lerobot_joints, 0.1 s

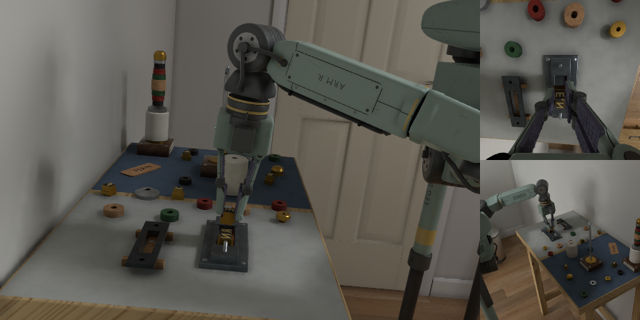R joints -55 103 72 106 74 99 61, 697 -11 929, 6 -4 -100, -90 43 -7, 17. Torso joints 572. Base. Camera 1009 644 1219, -42 -86 -28, -91 41 9
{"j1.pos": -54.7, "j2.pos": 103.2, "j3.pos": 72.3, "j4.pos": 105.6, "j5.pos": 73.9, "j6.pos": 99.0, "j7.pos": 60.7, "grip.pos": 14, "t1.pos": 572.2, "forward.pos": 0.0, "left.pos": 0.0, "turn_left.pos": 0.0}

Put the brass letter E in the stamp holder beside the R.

{"j1.pos": -54.8, "j2.pos": 103.1, "j3.pos": 72.6, "j4.pos": 105.9, "j5.pos": 74.1, "j6.pos": 98.8, "j7.pos": 60.2, "grip.pos": 8, "t1.pos": 572.3, "forward.pos": 0.0, "left.pos": 0.0, "turn_left.pos": 0.0}
